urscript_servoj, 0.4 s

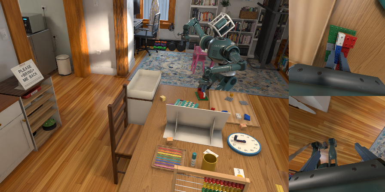R joints -7 129 31 122 -47 84 -136, 318 -267 1054, 0 0 -100, 0 -100 0, 110. L joints 91 70 -102 96 -90 77 97, 449 391 808, 2 -2 -100, 94 -34 3, 15. Torso joints 302. Base. Camera 1614 1900 1768, -30 -82 -49, -94 34 1
servoj([-0.1302, 2.2559, 0.5370, 2.1342, -0.8174, 1.4733, -2.3793]) # right
rq_move(0) # right
servoj([1.5844, 1.2151, -1.7884, 1.6832, -1.5724, 1.3410, 1.6863]) # left
rq_move(221) # left
set_torso([0.302])
set_base([0.000, 0.000, 0.0000])

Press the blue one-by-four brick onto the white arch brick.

servoj([-0.1390, 2.2666, 0.5428, 2.1239, -0.8120, 1.4732, -2.3822]) # right
servoj([1.5508, 1.2039, -1.8045, 1.6658, -1.5799, 1.2956, 1.6808]) # left
rq_move(254) # left
set_torso([0.301])
set_base([0.000, 0.000, -0.0002])
